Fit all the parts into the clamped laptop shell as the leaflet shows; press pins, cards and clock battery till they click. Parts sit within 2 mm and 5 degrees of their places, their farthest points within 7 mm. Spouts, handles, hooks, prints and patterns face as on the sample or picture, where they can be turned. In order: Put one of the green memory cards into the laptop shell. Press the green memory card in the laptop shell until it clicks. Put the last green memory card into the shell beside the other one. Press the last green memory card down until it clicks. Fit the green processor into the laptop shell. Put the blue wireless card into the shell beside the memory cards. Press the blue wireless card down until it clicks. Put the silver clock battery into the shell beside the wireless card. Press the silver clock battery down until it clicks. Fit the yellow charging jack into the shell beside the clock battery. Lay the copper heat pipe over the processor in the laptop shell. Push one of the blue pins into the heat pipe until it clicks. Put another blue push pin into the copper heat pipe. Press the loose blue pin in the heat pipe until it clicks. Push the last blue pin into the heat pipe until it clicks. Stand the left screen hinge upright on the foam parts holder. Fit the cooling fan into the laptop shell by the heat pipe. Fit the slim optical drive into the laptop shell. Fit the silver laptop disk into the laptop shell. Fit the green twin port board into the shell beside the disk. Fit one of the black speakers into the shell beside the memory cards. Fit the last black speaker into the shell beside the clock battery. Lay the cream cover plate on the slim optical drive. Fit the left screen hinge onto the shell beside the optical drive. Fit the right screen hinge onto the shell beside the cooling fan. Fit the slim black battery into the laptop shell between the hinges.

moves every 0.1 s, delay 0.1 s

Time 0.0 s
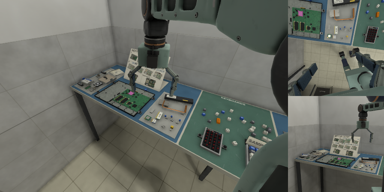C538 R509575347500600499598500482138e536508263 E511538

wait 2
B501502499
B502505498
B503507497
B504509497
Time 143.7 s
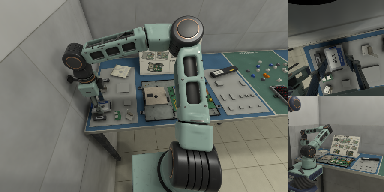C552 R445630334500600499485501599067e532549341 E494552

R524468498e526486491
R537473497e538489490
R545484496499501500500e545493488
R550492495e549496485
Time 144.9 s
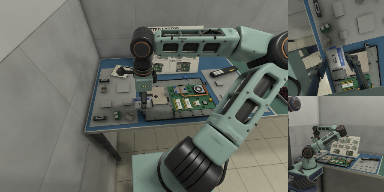C552 R502617330498600499488500599067e587548318 E494552

R549507496499501499500e538522466
R543516496499501499500e532524470
R534523497500501499500e525523476
R521525498e515518486
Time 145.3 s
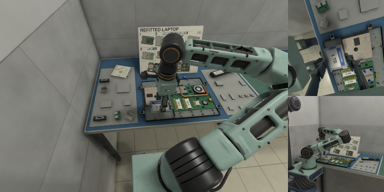C552 R522622328498600499490501599067e605558304 E494552

R510522499e507512495
R503517500
R501511500
R500505500
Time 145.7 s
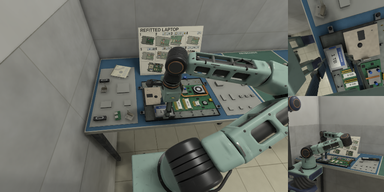C552 R526631328499600499490501599067e609565300 E494552

hold
hold
R499502500
R499504500
R500504501
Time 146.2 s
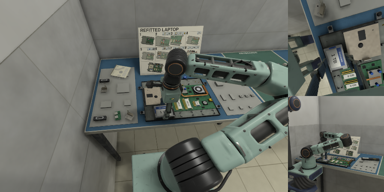C552 R526632328499600499490501600067e609565300 E494552

R500504501
R499504500500501500500
R499505500500501500510
R500504500500500500505
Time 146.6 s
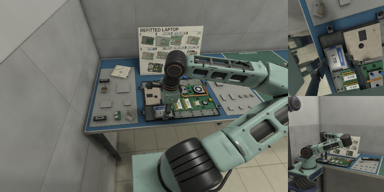C552 R526633328499600499491501600067e609565301 E494552

hold
hold
hold
hold
R500498500
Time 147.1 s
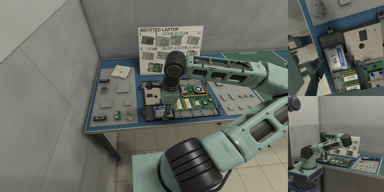C552 R526634328499600499490501600072e609566301 E494552

R500494499
R500492499
R500493500
hold
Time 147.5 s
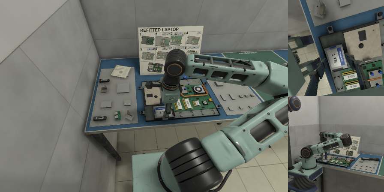C552 R526632328499600499490501600072e609565300 E494552

hold
R500500500499500500473
hold
R500500500500500500500
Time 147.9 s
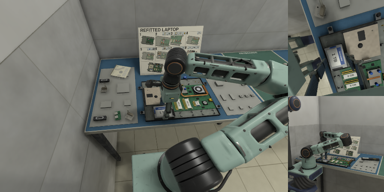C552 R526631328499600499491501600072e609564300 E494552

hold
hold
hold
hold
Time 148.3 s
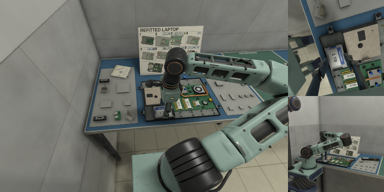C552 R526631328499600499491501600049e609564300 E494552

hold
hold
R500503500
R500506500
R500508500
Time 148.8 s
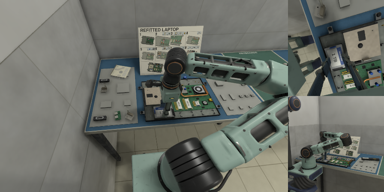C552 R526631328499600499491501600045e609564300 E494552

R500510500e502507502
R500511500
R500513500
hold
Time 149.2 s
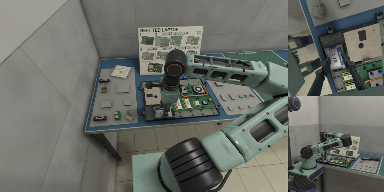C552 R526632328499600499491501600045e609565301 E494552

hold
R500505499500500500504
R498497499
R485486498500499500500
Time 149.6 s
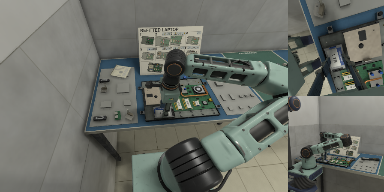C552 R526632327499600499491501600049e609565300 E494552

R470478498500498500500e478480525
R457485497500497500500e468479536
R449493496500496500497e459478542
R446497495500496500500e454479541
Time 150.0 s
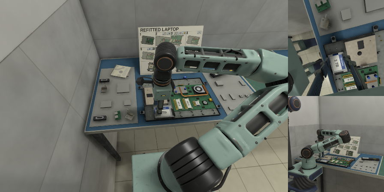C552 R514626327500600499488501599050e600558310 E494552

R447498495500496501500e452482536
R447498495500496501500e450484532
R446498495500496501500e447486528
R448498495500496501500e448489523
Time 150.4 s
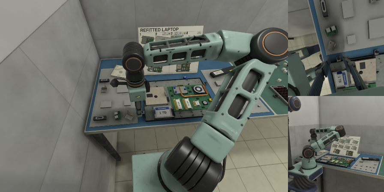C552 R488625324501600499481502598047e571547329 E494552

R451499496500497501500e452493519
R459504496500497501500
R471508497
R485510499
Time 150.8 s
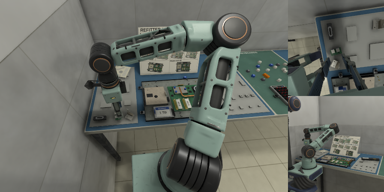C552 R469625322501600498476502597047e553544336 E494552

R496510500
R500506500
hold
hold
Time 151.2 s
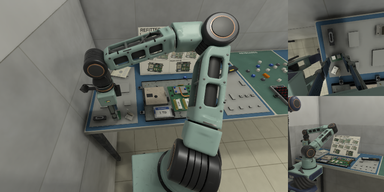C552 R466628321500600498476502597047e551545336 E494552

R500504500500499501500
R500509501
R500508501
R499505500
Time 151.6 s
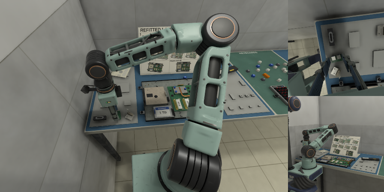C552 R466631322500600498476501597047e551546337 E494552

hold
hold
R500500500500500500480
hold
